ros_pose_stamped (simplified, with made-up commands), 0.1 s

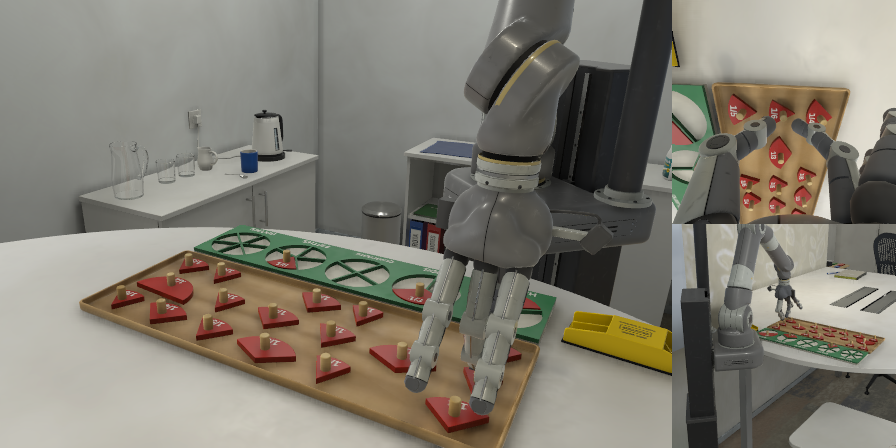R 365 444 61, 4 4 -100, 70 71 6, 21, tips 0 -23 176, 30 125 157, 0 21 179, -30 124 157. Base. Camera 666 904 393, -26 -90 -35, -96 27 1
pose: {position: {x: 0.3648, y: 0.4437, z: 0.0608}, orientation: {x: 0.382, y: 0.924, z: 0.028, w: 0.013}}
gripper: {position: 0.0205}
thumb: {thumb_x: 0.0000, thumb_y: -0.0232, thumb_z: 0.1764}
index: {index_x: 0.0303, index_y: 0.1246, index_z: 0.1569}
middle: {middle_x: 0.0000, middle_y: 0.0207, middle_z: 0.1786}
ring: {ring_x: -0.0303, ring_y: 0.1244, ring_z: 0.1572}
base: {forward: 0.0000, left: 0.0000, turn_left: 0.000}

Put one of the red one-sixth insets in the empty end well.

pose: {position: {x: 0.3647, y: 0.4439, z: 0.0587}, orientation: {x: 0.382, y: 0.924, z: 0.028, w: 0.013}}
gripper: {position: 0.0211}
thumb: {thumb_x: 0.0000, thumb_y: -0.0225, thumb_z: 0.1764}
index: {index_x: 0.0303, index_y: 0.1246, index_z: 0.1568}
ring: {ring_x: -0.0303, ring_y: 0.1237, ring_z: 0.1575}
base: {forward: 0.0001, left: 0.0000, turn_left: 0.000}
